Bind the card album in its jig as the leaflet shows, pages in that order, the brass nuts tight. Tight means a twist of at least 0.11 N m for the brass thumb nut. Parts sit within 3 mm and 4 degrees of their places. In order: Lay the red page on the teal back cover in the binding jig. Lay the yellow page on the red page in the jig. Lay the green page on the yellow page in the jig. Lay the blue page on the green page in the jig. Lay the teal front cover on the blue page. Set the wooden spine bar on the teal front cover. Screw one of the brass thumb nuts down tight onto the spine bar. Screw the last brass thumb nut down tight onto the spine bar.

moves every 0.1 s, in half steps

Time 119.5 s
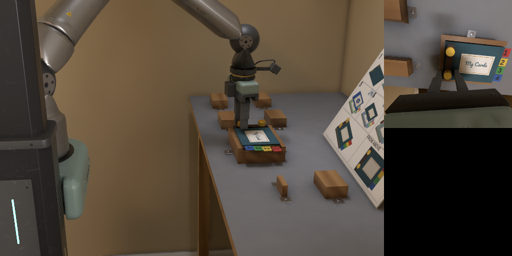C522 R532627569499600499524499403031e457519562

R500502500500530500500
R500500498500510500500
hold
hold
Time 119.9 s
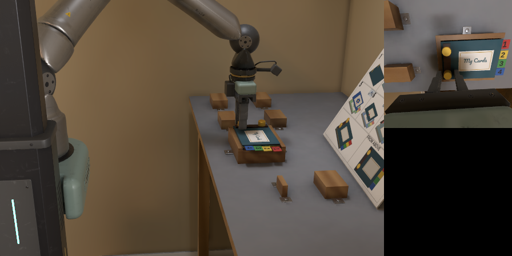C522 R532627569499600499516499401031e455521565

hold
R500500500500454500500
R500500500500410500500
R500500500500396502500
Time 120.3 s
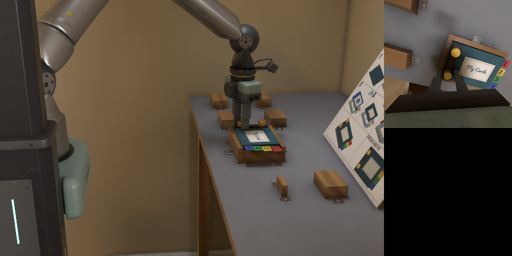C522 R532627569500600499556499417031e457519562

R500500502500394502500
R500500500502392500500
R503500504502392500500
R503500510502392502500
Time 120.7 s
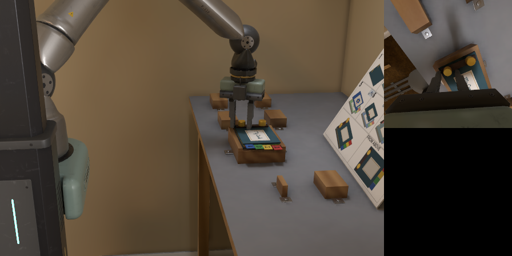C522 R532627567499600497599500483032e461515555

R502500518504390501500
R497502523504390501500
R494504527506390503500
R492508533507388505500
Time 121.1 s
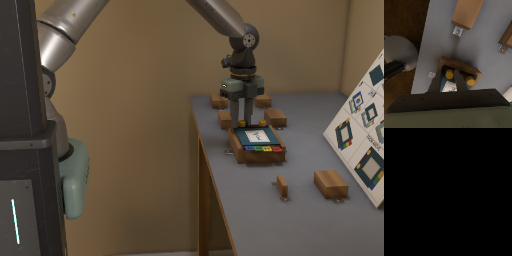C522 R532626569500600498579501561030e464512549

R501506506504390501500
R498504500502392502500
R498504500500392502500
R498504500501392504500
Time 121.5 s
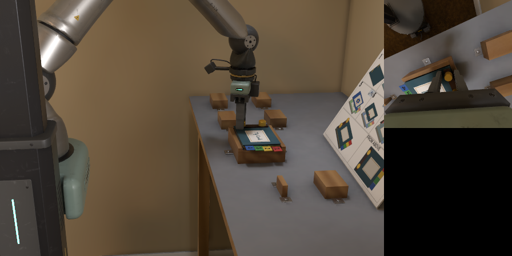C522 R532627569500600499509501600031e469510542

R500500498500394502500
R500498500502394502500
R500500500502394502500
R502500500500394500500
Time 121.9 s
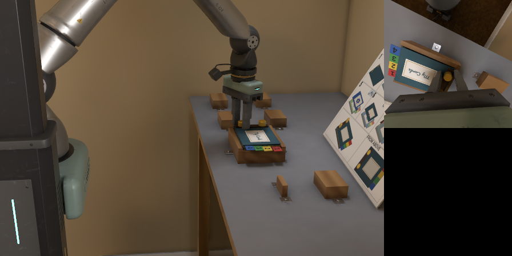C522 R532627569499600500434500575031e473509535

R500500500500394500500
R502500502500392500500
R503500508502392500500e523506463
R504500514504392501500e523508463
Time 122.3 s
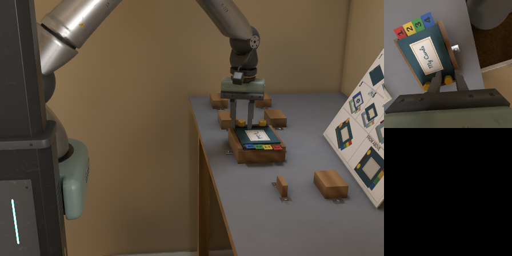C522 R532627566499600498400500505031e477510527

R501500520504390501500e522508469
R495504525504390501500
R492508529506388503500
R499508506503390504500
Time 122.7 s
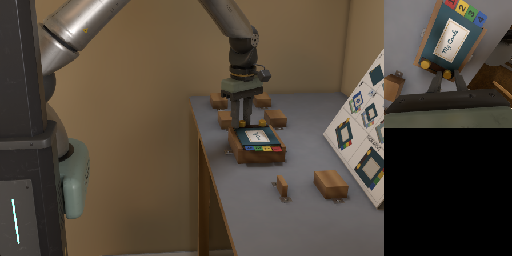C522 R532626569500600498429499429031e481511521

R500504498503392504500
R500504502502394502500
R498504500502394502500
R498504500500394502500
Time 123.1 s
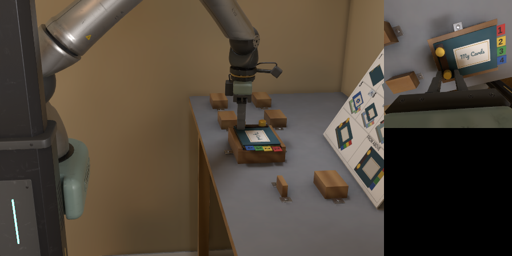C522 R532627569499600499503499400031e486514514

R500500500500394500500
R502500500502394500500
R500500498500400502470e522522465
R502500500500432500500
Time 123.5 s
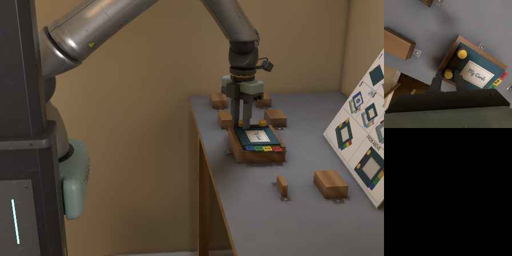C522 R531627569499600499571500429030e490518507

R502500500500468500500
hold
hold
hold
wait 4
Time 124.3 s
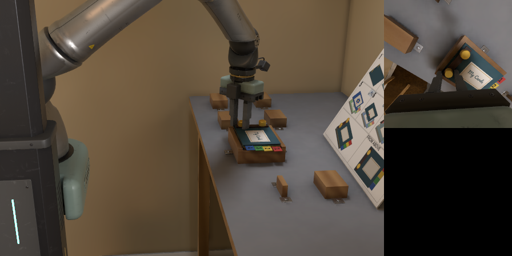C522 R531627569498600498575500434029e491519506

R500500500500500500500
hold
hold
R506500503
R500500500500500500500
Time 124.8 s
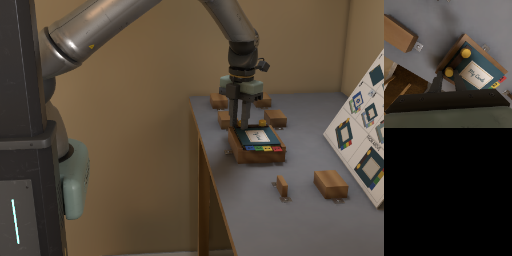C522 R530627568497600498575501434027e491519506

hold
hold
hold
R502500500500498500510
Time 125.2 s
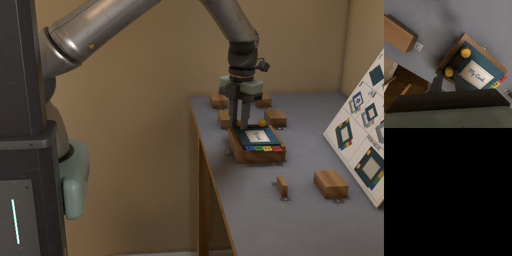C522 R530627568497600498574501433026e491519506

R502500500500498500508
hold
hold
R502500502500498498500
R509496505501494496500
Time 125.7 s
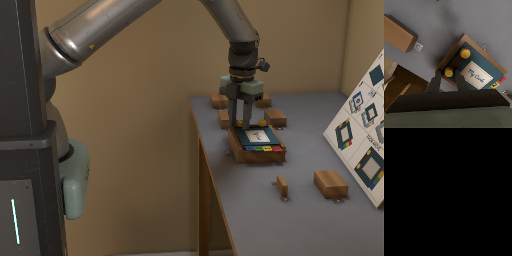C522 R531627568497600498575501434034e491519506

R515494508503488494500e506506487
R513494506505488493500e510510481
R506498503504490497500e508510483
R502500502
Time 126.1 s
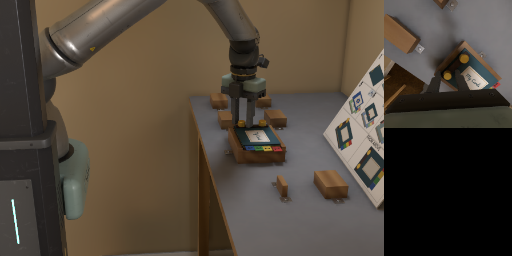C522 R533626570501600501581499441034e492520503

R502502500500498500500
hold
hold
R500500500500500500466
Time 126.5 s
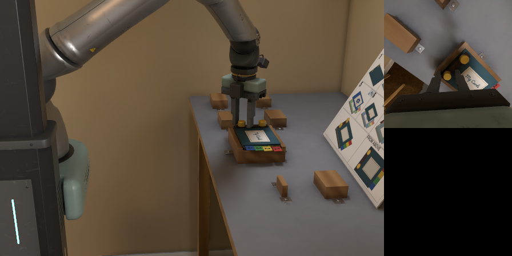C522 R533626570501600501581499442034e493521503

R498500498498502500500
R494500497498504502500
hold
hold
hold
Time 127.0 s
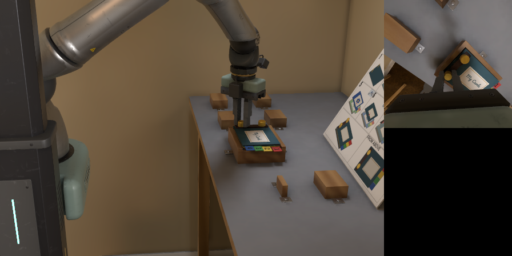C522 R533626570501600500580500440018e493520503

R497500496500544500500
R497500496500590500500
R498500498498604502500
R498500498498606502500
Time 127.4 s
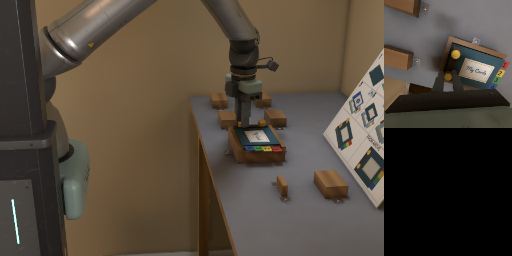C522 R533626569500600500539500408018e490517507

R496500499500606500500
R496500501500606500500
R496500501500608502500e483486526
R496500503500606502500
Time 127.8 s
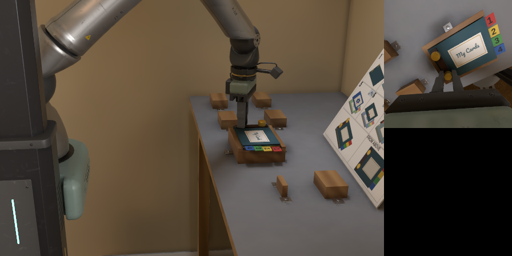C522 R533626569500600500460500408018e485513514

R496500503500606500500
R496498503500606500500
R498498502500606500500
R498498502500606500500
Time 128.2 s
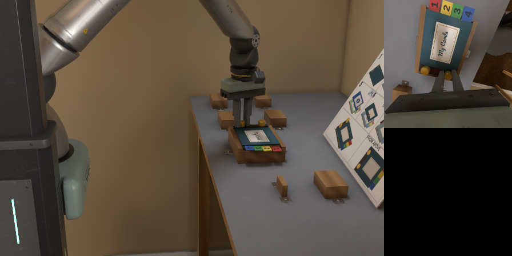C522 R532626569500600500406500465018e481511521

R500498502500606500500
R500498502500606500500
R500498502500606500500e483496526
R500498502500606498500
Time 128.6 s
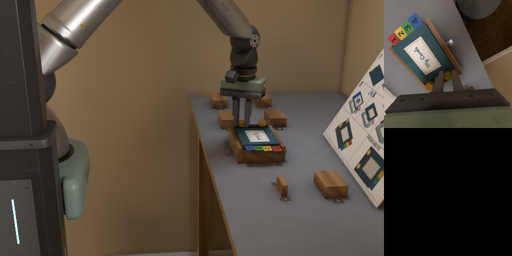C522 R532626569500600500410500544018e477509527

R500498502500606498500
R500498502500606500500
R502498502500604500500
R502500500500604498500
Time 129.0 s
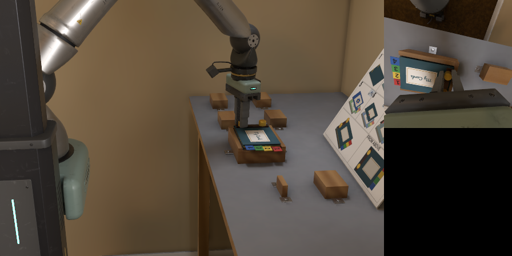C522 R532626569499600500470500595018e473509534

R502500500500606498500
R502500500500606498500
R502500498500604498500
R502500498500604498500e485504524
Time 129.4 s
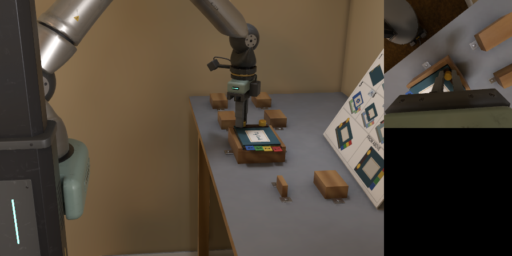C522 R532626569500600500548500588018e468510542

R502500498500606500500
R502500498500606500500
R500500498500606500500
R500500498498606500500
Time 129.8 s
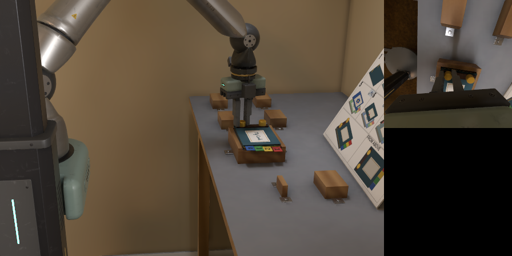C522 R532626570500600501596500526018e465511548

R500500498498606500500
R500502498498602500500
R498500498500594500500
R498500498500580500500
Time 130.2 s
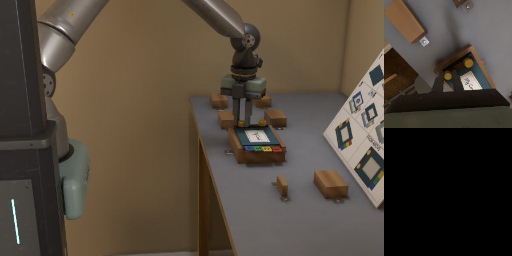C522 R533626569500600500588500452020e461514555

R498500500500554500500
R500500500500530500500
R500500500500520500500
R500500500500518500500
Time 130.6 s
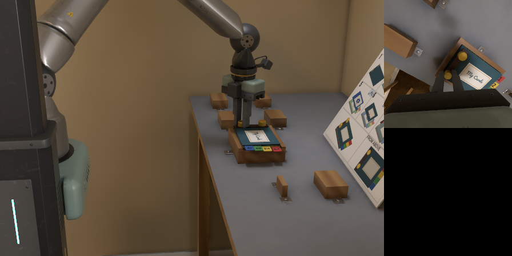C522 R532626569500600500570500428018e459516557

R500500500500518500500
R500498500500516500500
hold
R498498500500504500500
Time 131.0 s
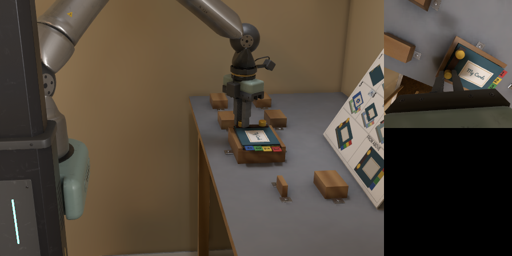C522 R533626569500600500562500422018e459516558

hold
R500500500
R500500500500508500500
R500500500500540500500
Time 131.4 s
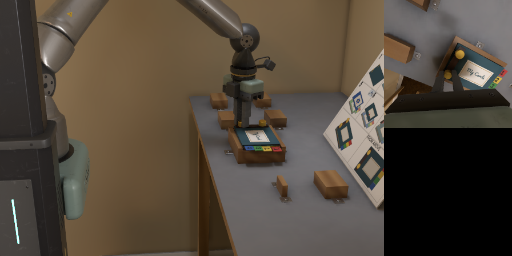C522 R532626569500600500560500420018e458516559

R500500500500568500500
R500500500500550500500
R500500500498518500500
hold
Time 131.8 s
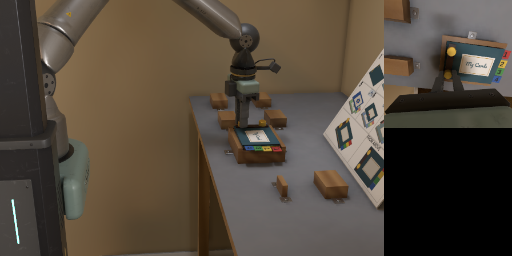C522 R532626569500600500531500405019e457518562

R500498500500502500500
R500500500500502500513
hold
hold
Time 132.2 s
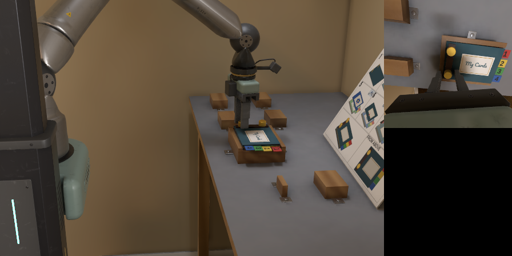C522 R532626569500600500531500405032e457519562

hold
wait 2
R500476500e494484489
R498450498502500498517
R487430492507498491500
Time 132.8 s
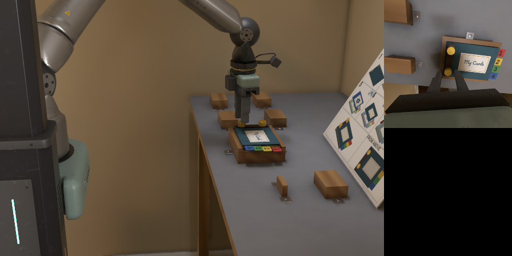C522 R532621569501600500530500405032e455515560

R474424485510498483540
R465430478513500476525
R458446475516500472527
R458456473518500471500
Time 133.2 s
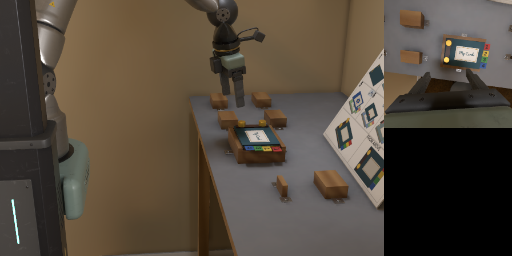C522 R525606565518598511532504405100e440498547

R458458473518500471510
R467468480513500478500
R478480485508500487500
R491492493505500493500
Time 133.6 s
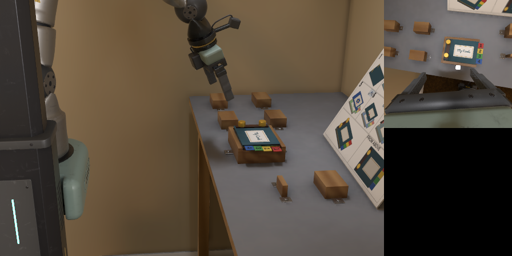C522 R518599560534592521533509406110e430488530

hold
hold
hold
hold
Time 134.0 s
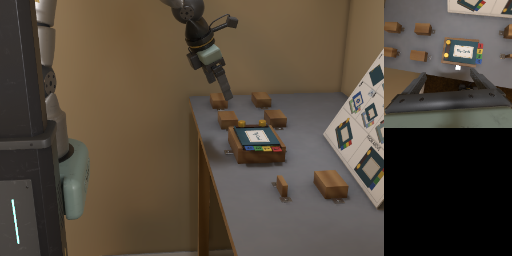C522 R518599560535591522533510406110e430487529

hold
hold
hold
hold
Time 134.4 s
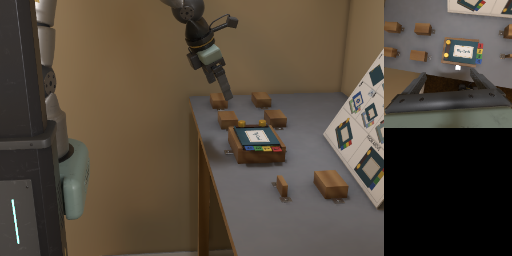C522 R518599560535591522533510406110e430487529

hold
hold
hold
hold
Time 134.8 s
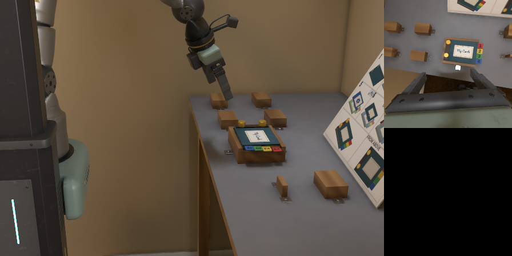C522 R518599560535591522533510406110e430487529

done
